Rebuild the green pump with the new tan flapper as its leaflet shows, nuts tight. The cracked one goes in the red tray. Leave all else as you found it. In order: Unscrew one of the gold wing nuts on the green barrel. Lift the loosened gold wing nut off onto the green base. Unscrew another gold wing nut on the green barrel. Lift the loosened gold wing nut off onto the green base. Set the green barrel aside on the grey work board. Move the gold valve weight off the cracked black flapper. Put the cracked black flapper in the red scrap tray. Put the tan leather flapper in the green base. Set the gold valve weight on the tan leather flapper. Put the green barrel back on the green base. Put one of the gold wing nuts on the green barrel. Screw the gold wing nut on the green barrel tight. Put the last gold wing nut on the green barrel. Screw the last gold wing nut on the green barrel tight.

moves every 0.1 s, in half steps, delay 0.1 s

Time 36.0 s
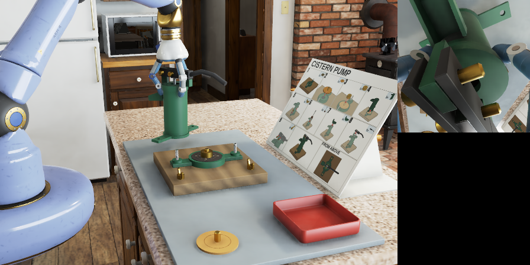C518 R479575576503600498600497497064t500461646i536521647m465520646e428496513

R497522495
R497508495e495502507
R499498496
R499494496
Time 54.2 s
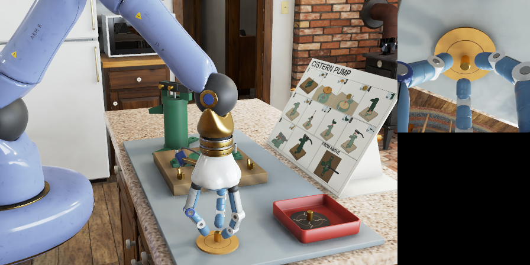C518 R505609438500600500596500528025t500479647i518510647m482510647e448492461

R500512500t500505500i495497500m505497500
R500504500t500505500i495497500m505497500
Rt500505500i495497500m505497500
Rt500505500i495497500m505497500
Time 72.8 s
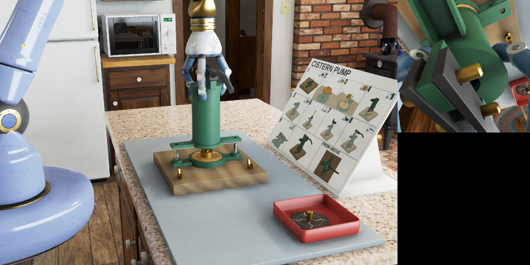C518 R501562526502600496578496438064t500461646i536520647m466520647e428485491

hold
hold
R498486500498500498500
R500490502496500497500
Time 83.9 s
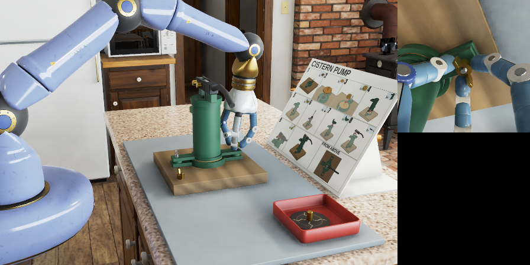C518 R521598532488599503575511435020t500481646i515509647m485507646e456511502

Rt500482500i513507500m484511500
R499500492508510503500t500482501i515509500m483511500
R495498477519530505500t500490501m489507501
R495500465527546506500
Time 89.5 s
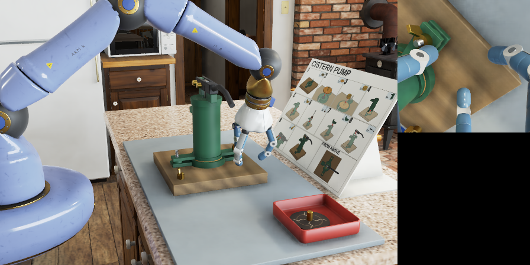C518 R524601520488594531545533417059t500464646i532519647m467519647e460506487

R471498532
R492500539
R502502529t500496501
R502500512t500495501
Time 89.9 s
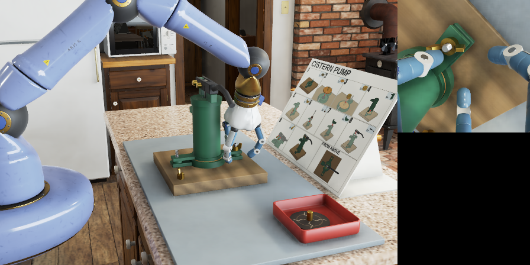C518 R521601526488595530545532417057t500466646i532519647m467519647e458505490

Rt500494501
Rt500494501
hold
R506500503t500496501
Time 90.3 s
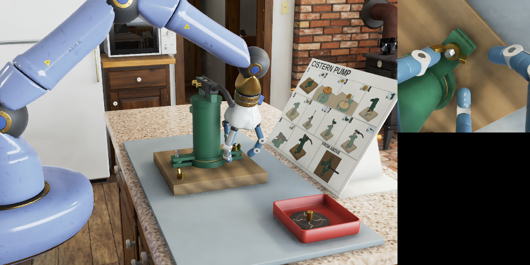C518 R521601526487595530545532417059t500463646i532519647m467519647e458505490

R512500504t500496501
R514500504
R513500506
R515498506t500499500
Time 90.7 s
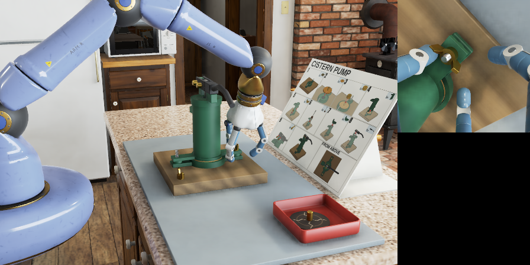C518 R523601527487594530545533417061t500460647i532519647m467519647e459507490

R517500505
R520500503t500501500
R518500499
R517500497t500503500
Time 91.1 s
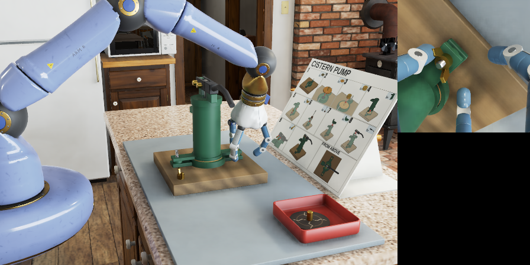C518 R525601527487594530546533417063t500458647i532519647m467519647e461510491

R515500494t500504499
R515498494t500506499
Rt500508499
R503498505t500510498
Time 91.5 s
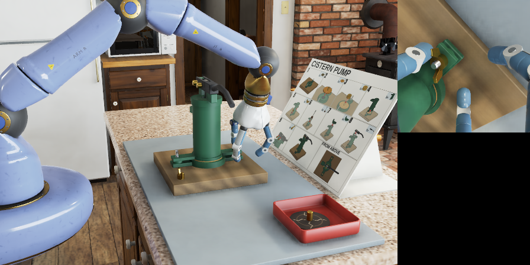C518 R526601527487594530547533418064t500455648i532519647m467519647e462511491

R494498511t500511498
R489494517t500511498
R487490516
R490492511t500505499
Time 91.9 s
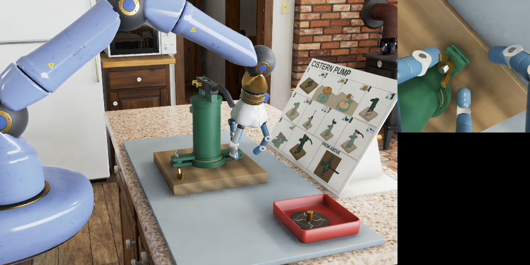C518 R524600530488595530546532417057t500466646i532519647m467519647e460509492

Rt500499500
Rt500496501
Rt500495501
R500494500t500500501i498498500m503498500
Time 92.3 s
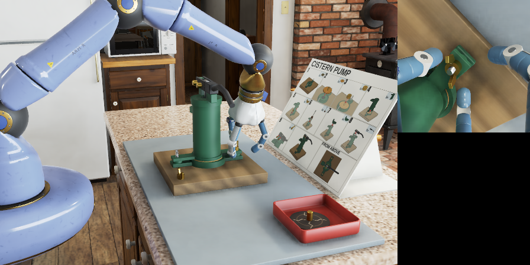C518 R524600530488595530545532417058t500464646i532519647m467519647e459508492

R500474500t500503500i496497499m505497499
R503450496498498498500t500512497i485491496m515491495
R510432487495490493500t500502500i498499500m503499500
R522420477492482487500t500497501m497502501
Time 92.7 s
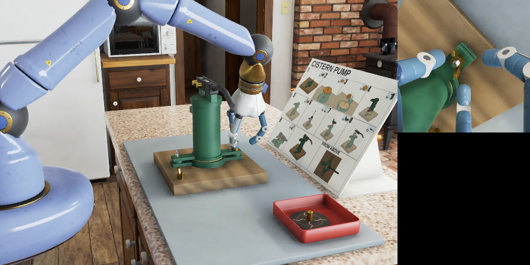C518 R525590529489595528548530418039t500471645i524513645m477513644e457505491

R531406466489474480500i506504502
R534392461486464474500i503502501
R522382461485452469500
R505382466485442465500
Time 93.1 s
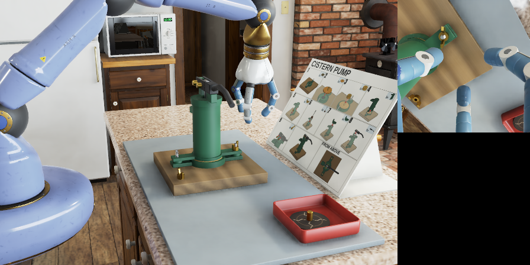C518 R531569521501598519572512432052t500466647i529517647m471517646e452499489

R486390474487434466500
R469402479488430470500
R451422478488426476500
R433444475486424484500
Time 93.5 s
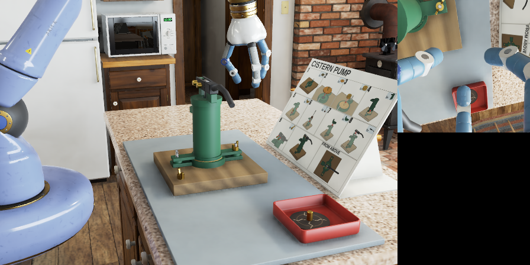C518 R526548516516598515596488476052t500466647i529517647m471517646e438487483

R415468473483424491500
R401486471482424499500
R393496469479424503500
R393502471479424505500
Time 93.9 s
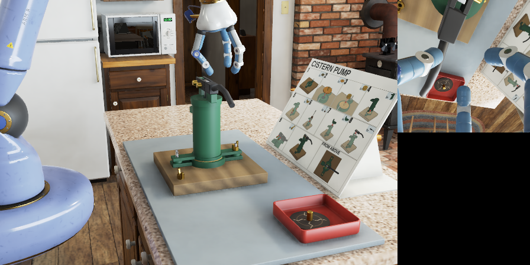C518 R506543510514598511593483533052t500466647i529517647m471517646e421479475

R403512473481422505500
R419526475483422505500
R438542480485422504500
R454556483488422502500
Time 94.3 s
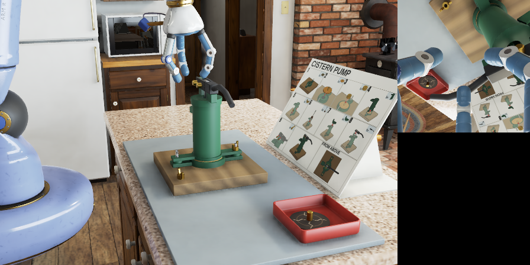C518 R488549504509600505559491580052t500466647i529517647m471517646e408476471

R468566485490422502500
R476572486491420503500
R483578489493420503500
R487584490494420501500
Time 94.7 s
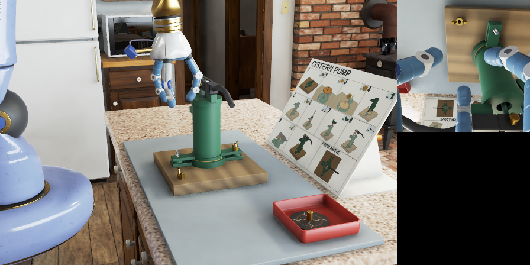C518 R483564501505600502505497600052t500466647i529517647m471517646e408476471

R495590493494422501500
R503596496495422503500
R512600500495424503500
R516600502497428504500
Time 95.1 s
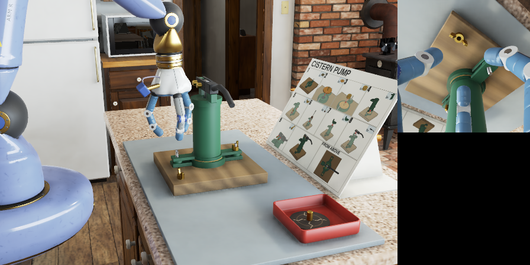C518 R483584500502600501450500587052t500466647i529517647m471517646e418478474

R514584502497440504500
R510560502498456502500
R506530501498476500500
R502510500500492498500
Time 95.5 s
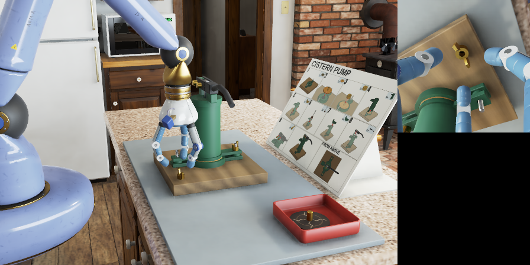C518 R485598501499600500424500565052t500466647i529517647m471517646e429482477

hold
hold
R500514498t500503500i497499500m502499500e506504511
R501530496500502500500t500509500i493496500m507496500
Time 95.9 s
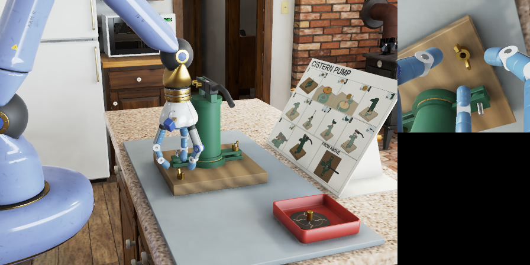C518 R485599500500600500424500565051t500467647i529517647m471517646e429482478

R501536496t500512500i490494500m510494500
R501530496t500512500i490494500m510494500
R500518498t500512500i489494500m510494500
R500506500500502500500t500506500i490494500m510494500
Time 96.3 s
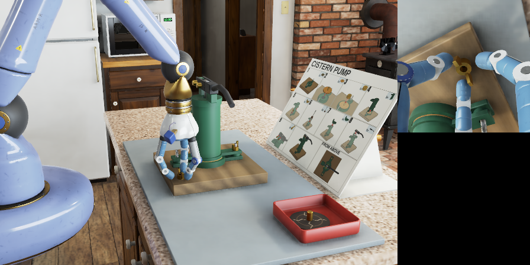C518 R485605500500600500425500566023t500482647i517510647m482510647e433484479

Rt500506500i495497500m504498500
R500500500500500500500t500501500i499500500m505498500
Rt500504498i495497497m504499498
Rt500507496i491494494m508496495
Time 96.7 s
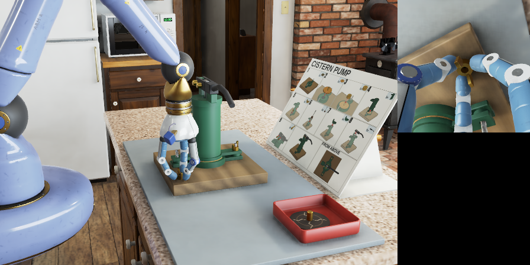C518 R485605500500600500425500566015t500485647i514508647m486507647e433484479

Rt500509495i487492492m510495493
R500496500t500508496i488493493m510495494
R500472500m510496495
R500444502i489493494
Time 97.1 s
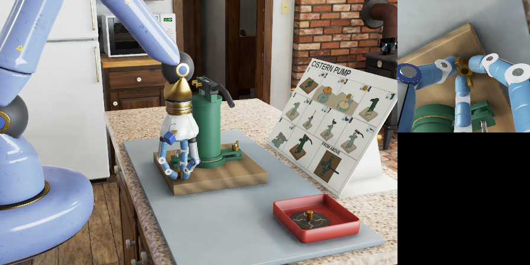C518 R485605500500600500425500566013t500487646i513508646m487506646e433484479

R498430510500500498500
R495432521501500494500
R491458545504498490500
R488484563504498486500
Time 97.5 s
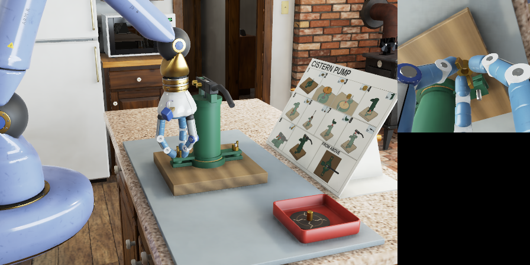C518 R484591505504600501425502566013t500487646i513507646m487507646e422479477

R490502567504500486500
R491506561504500490500
R492508549503500494500
R494508540
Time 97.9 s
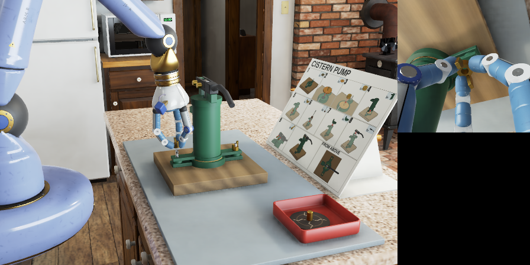C518 R482591517511599503425507566013t500487646i513507646m487507646e421479479

R496504524i488494494m511497496
hold
hold
hold
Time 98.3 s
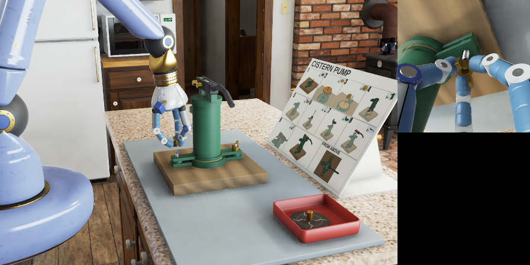C518 R482592521512599504425507566013t500487646i513508646m487507646e422480481

R499506496
R497512491
R501514496
R502510502
